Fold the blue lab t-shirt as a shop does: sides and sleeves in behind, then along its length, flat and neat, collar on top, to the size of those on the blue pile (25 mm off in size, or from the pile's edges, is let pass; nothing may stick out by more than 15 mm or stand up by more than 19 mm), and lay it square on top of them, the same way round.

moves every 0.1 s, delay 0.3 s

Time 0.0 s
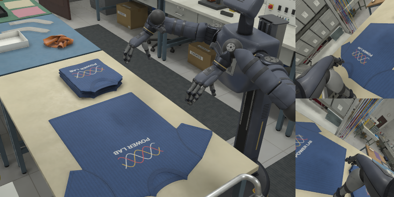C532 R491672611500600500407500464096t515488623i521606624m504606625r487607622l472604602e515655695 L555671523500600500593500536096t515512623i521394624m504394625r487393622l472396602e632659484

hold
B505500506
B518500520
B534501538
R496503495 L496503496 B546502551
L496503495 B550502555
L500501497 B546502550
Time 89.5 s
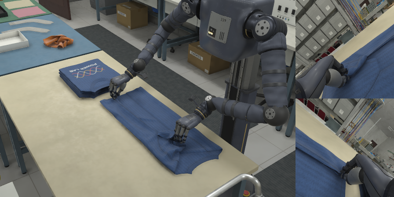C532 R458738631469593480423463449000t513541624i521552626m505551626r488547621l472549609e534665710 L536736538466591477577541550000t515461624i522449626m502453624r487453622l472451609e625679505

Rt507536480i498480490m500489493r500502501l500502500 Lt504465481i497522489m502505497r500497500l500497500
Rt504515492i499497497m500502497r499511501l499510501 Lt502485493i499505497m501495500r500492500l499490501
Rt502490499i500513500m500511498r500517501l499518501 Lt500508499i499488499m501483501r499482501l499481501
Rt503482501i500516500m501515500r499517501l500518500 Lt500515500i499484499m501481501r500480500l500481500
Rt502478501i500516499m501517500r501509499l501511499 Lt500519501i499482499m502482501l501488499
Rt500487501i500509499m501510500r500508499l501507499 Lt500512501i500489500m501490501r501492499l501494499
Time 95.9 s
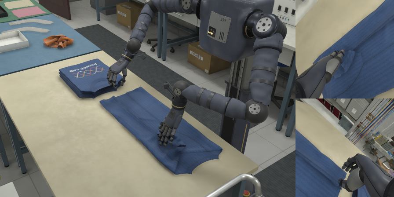C532 R465714623493599493426490434031t515524624i521569626m504570625r488570622l472571609e511636713 L537729547542586528572449548029t555396574i527357597m505347602r482355597l460377585e604674502

L506500504
L509501506499500501500
L512501508
L514501509499500501500
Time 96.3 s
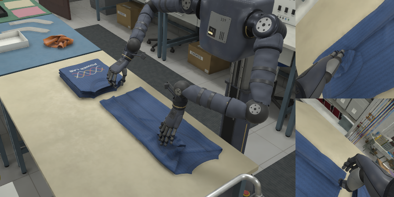C532 R464714623493599493426490434031t515524624i521569626m504570625r488570622l472571609e511636713 L538729548542586528572450548029t555396574i527357597m505347602r482355597l460377585e605674502

L514501509499500502500
L513501509499500502500
L513501509499500501500e506501499
L513501509498500501500
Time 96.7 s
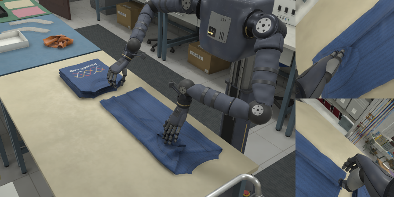C532 R464714623493599493426490434031t515524624i521569626m504570625r488570622l472571609e511636713 L543730551540588527573452549029t555396574i527357597m505347602r482355597l460377585e608675503

L514501509498500502500
L514501509499500502500
L514501508499500502500
L514501508
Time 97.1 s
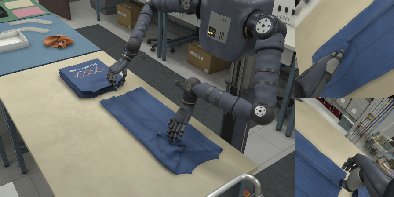C532 R464714623493599493426490434031t515524624i521569626m504570625r488570622l472571609e511636713 L549730555538589525574455550029t555396574i527357597m505347602r482355597l460377585e611676503

L513501508499500501500
L511501506499500502500
L508501505
hold
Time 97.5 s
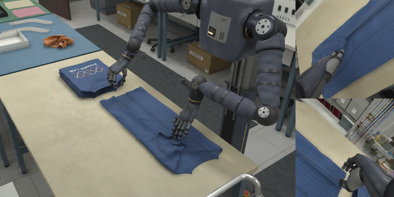C532 R465714623493599493426490434031t515524624i521569626m504570625r488570622l472571609e511636713 L555731558535591523575458550029t555396574i527357597m505347602r482355597l460377585e615678504

L501500501
hold
hold
hold
